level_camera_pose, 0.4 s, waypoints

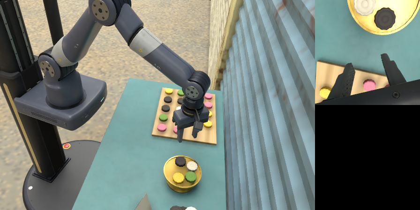R 141 682 625, 1 100 0, -92 1 -39, 48. Base. Camera 792, 3 65 75, 100 -5 0
R535671406501600500408501461048 B500500500

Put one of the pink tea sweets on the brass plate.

R531686435500600500406500467048
